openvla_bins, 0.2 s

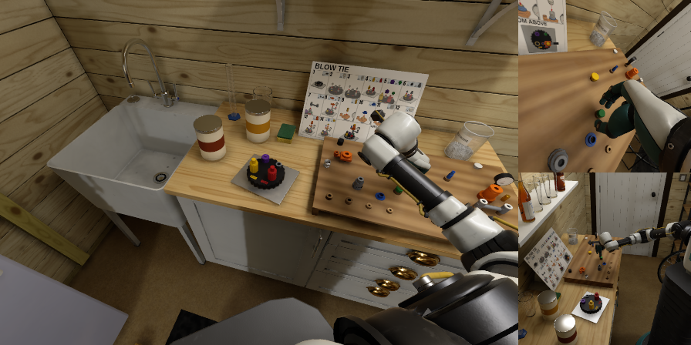R 424 5 701, 1 67 74, 98 -16 13, 32, tips 15 23 124, 23 71 125, 6 70 125, -10 40 66, -21 39 59. Base. Head -21 48. Camera 1548, -1 -67 -75

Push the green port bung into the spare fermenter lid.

129 129 126 128 128 128 86 128 128 128 128 128 128 128 128 128 128 128 128 128 128 128 120 119 128 128 128
